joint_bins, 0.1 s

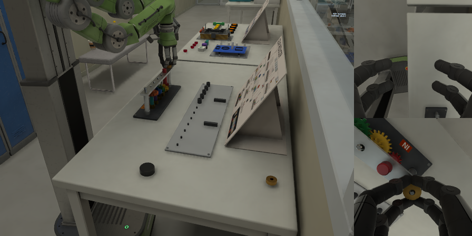R joints -57 7 34 70 125 141 59, 330 189 119, 0 1 -100, -54 84 0, 0, tips 19 -9 145, 18 3 145, -18 6 145, -18 -5 145. L joints 58 -32 84 57 125 141 -123, 277 511 170, 0 0 -100, 98 -19 0, 59, tips 18 38 138, 18 -37 138, -18 -38 138, -18 38 138. Torso joints 836. Base. Camera 528 -1045 544, -12 86 -49, 99 12 -3

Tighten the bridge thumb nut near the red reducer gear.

127 131 122 133 124 132 165 1 128 128 128 128 128 128 128 128 128 128 128 128 128 128 128 128 128 128 128 119 128 128 128 128 128 128 128 128 128 128 128 128 128 128 128 128
